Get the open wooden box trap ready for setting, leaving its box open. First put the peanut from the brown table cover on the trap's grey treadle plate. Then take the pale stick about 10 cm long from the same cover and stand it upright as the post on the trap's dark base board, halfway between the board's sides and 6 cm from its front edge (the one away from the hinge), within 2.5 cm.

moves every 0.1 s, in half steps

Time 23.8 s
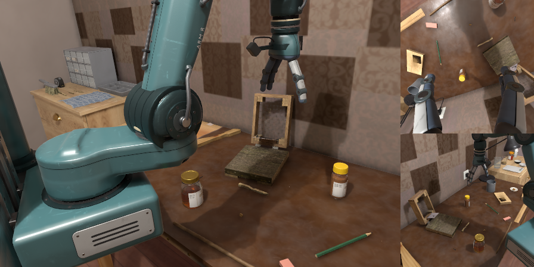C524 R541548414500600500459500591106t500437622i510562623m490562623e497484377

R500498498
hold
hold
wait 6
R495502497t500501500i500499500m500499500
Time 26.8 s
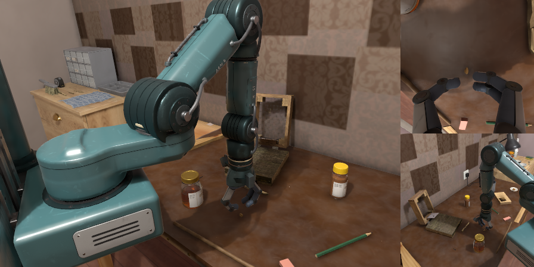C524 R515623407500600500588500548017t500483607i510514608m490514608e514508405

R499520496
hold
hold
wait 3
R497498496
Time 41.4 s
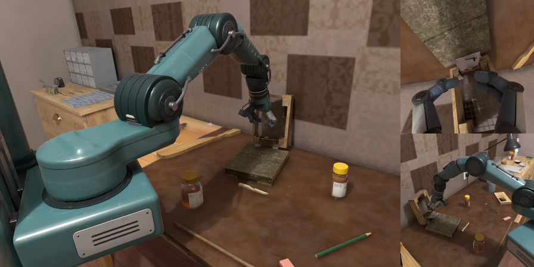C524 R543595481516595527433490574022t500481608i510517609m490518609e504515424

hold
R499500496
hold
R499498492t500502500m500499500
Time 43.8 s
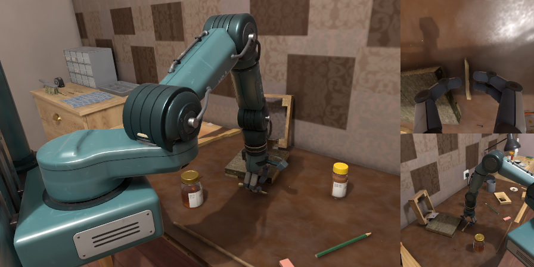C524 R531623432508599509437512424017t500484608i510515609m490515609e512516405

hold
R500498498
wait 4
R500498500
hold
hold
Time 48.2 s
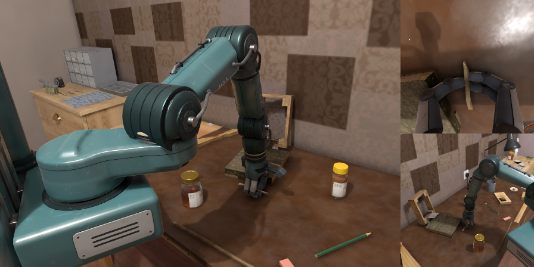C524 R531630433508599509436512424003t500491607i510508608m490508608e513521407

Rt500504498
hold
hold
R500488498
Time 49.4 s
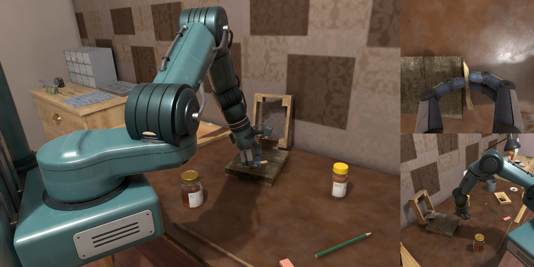C524 R532609441540591489455509411003t500491608i510508609m490508608e499512412

R501468526473484450500
R501468526472484448500
R501470526474484448500
R499472529478484447500
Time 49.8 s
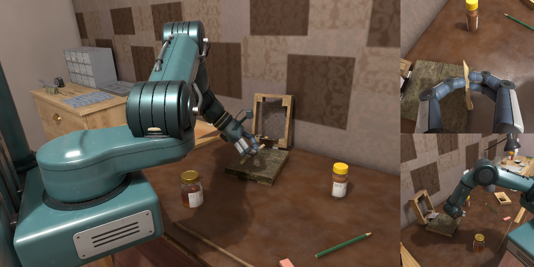C524 R533602447573566480469506405003t500491608i510508609m490508608e488518422

R501474526480484445500
R501478526482484444500
R501480526484484444500e469572530
R503484528484484444500e478584524
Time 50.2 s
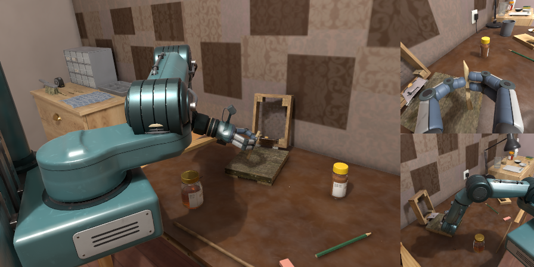C524 R534597454595527484483503402003t500491608i510508609m490508608e480531430

R505490530486484446500
R504512532493488459500
R504536532496494476500
R502542520498498488500
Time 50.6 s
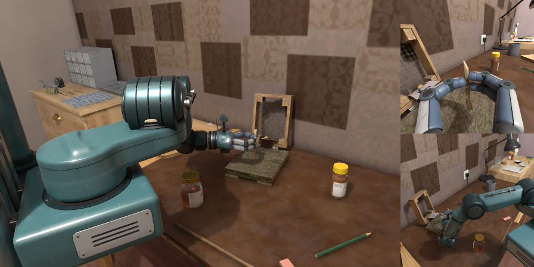C524 R535601461599500490490501401003t500491608i510508609m490508608e477550435

R501534506
R500518498
hold
hold
R500498498
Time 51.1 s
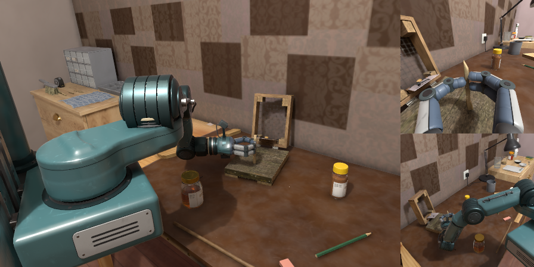C524 R535604462600499490490501400003t500491608i510508609m490508608e477556435

hold
R500500498i500495497m500495498
R500502498
R500502498
R498502498
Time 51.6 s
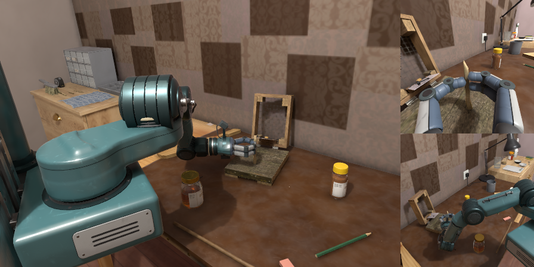C524 R535605462600499490490501400002t500491608i510507609m490508609e477557435

R497502496498498500500
R499502496
R500502498
R500502498
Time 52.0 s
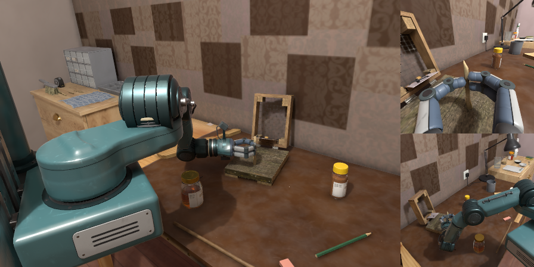C524 R535606462600499491491500400002t500491608i510507608m490508609e476558435

hold
hold
R500502498t500502499i500497499m500497499
Rt500501500i500499500m500499500
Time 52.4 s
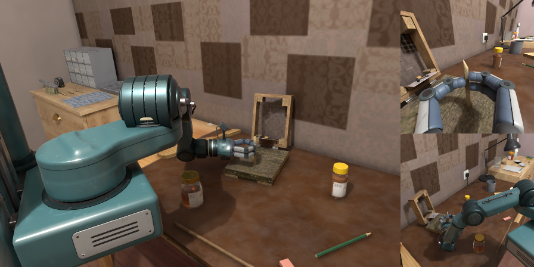C524 R535606462600499491491500400003t500490608i510508609m490508609e476558435

Rt500499500i500501500m500501500
Rt500498500i500503500m500503500
Rt500496499i500504499m500504499
Rt500493501i500507500m500506500
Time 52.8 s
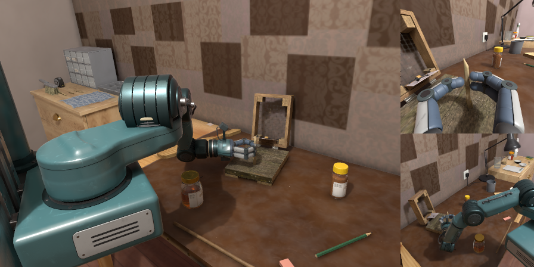C524 R535606462600500491491500400009t500487608i510511608m490511609e477558435

Rt500491500i500509500m500509500
Ri500508501
hold
hold
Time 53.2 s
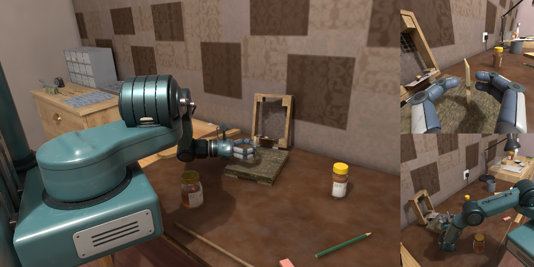C524 R535606462600500491491500400025t500480608i510519609m490519609e476558435

hold
hold
R495498497
R486498499
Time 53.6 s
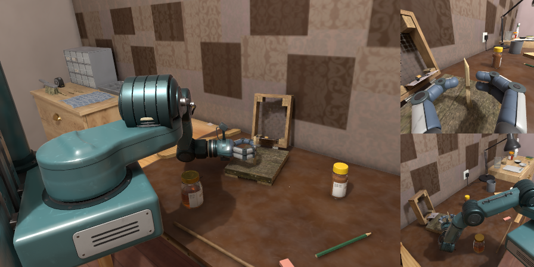C524 R534606462600500491491500400026t500479608i510519609m490519609e476558435

R476496500t500494500i500506500m500506500
R464496500t500487503i500515504m500515504
R452490503t500484508i500518510m500518510
R440478503t500487509
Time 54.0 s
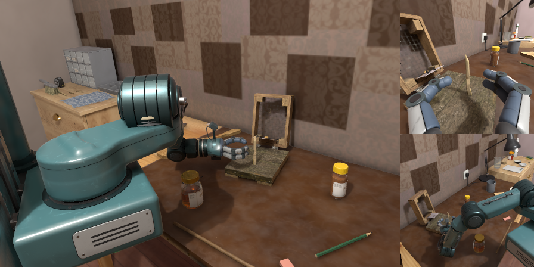C524 R525605463600500491491500400054t500466614i510534616m490534616e471557436

R440462503i500508505m500508505
R453442500
R473428499
R487422498e498436488
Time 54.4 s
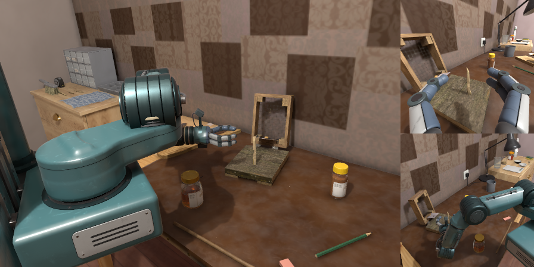C524 R517592464600500492492500400064t500461618i510539619m490539619e465545437

R496426499
R499442496t500499500
R498464498
R498484498
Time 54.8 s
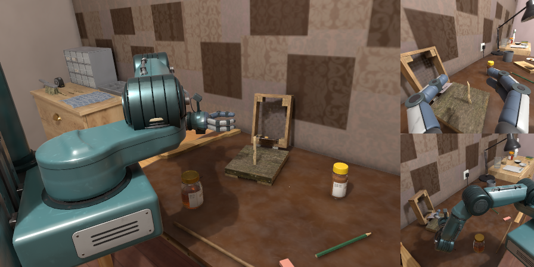C524 R516581464600500491491500400064t500460618i510539619m490539619e465535435

R500494498
hold
R499498496
hold
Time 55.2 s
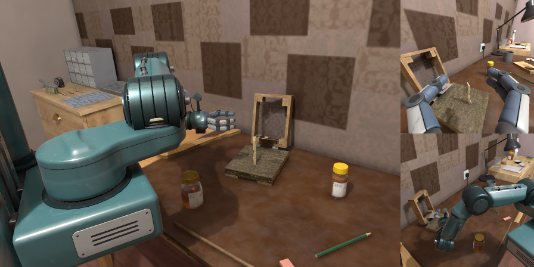C524 R516581464600500491491500400064t500460618i510539619m490539619e465535435

hold
hold
hold
hold
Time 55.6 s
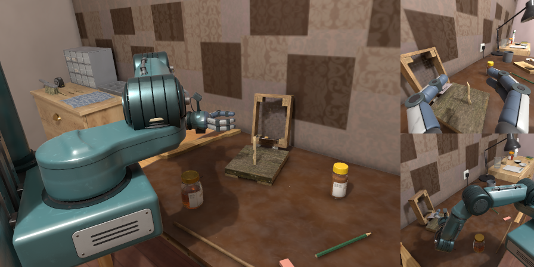C524 R516581464600500491491500400064t500460618i510539619m490539619e465535435

hold
hold
hold
hold
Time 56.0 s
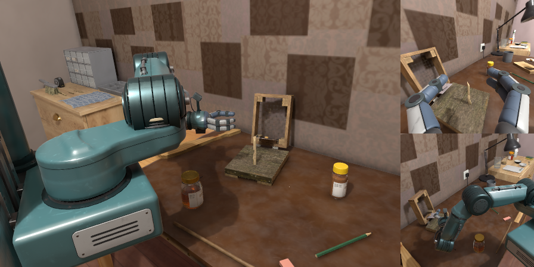C524 R516581464600500491491500400064t500460618i510539619m490539619e465535435

hold
hold
hold
hold
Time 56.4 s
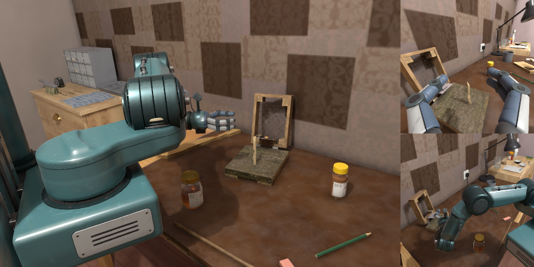C524 R516581464600500491491500400064t500460618i510539619m490539619e465535435

done
